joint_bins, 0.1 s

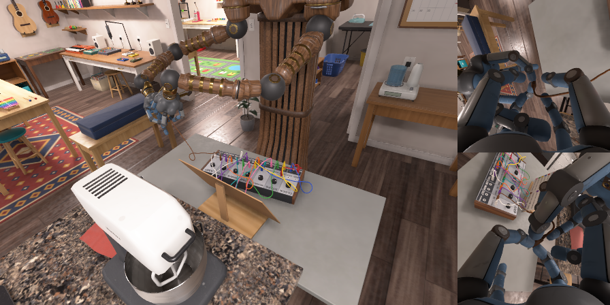R joints 75 74 -97 97 124 -55 21, 693 -303 301, 23 78 -58, 96 -28 0, 3, tips 0 -11 161, 115 0 177, 0 11 162, -115 0 177. L joints 1 70 -68 69 87 -77 -1, 697 -285 336, -16 -55 -82, -51 76 -40, 52, tips 0 36 179, 36 0 179, 0 -36 179, -36 0 179. Torso joints 426. Base. Camera 1362 641 879, -62 -51 -59, -58 81 -9

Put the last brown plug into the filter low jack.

128 128 128 128 128 128 128 0 128 128 128 128 128 128 128 128 128 128 128 128 127 127 128 127 127 129 128 67 128 128 128 128 128 128 128 128 128 128 128 128 129 128 128 128
